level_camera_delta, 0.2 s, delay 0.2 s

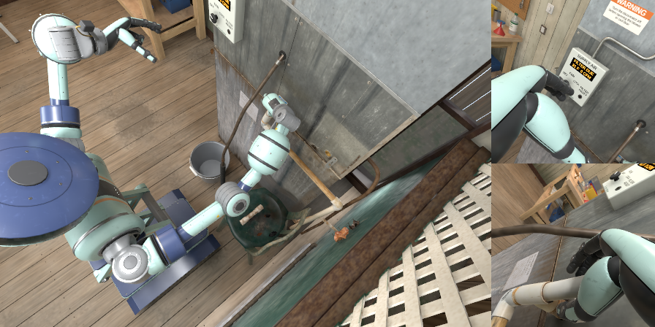R 171 882 611, 24 89 38, -55 -20 81, 42, tips 15 18 125, 23 75 125, 7 76 125, -10 40 66. L -219 577 609, 86 51 3, 3 1 -100, 96, tips 15 12 123, 24 -105 124, 6 -106 125, -10 -40 67. Camera 1973, 7 92 39, 100 -7 0

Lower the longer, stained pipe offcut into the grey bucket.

R501460491500500500507t500496500i500503500m500503500r500500500 L519526484505521512500t500499501i500502501m500501500r500500499
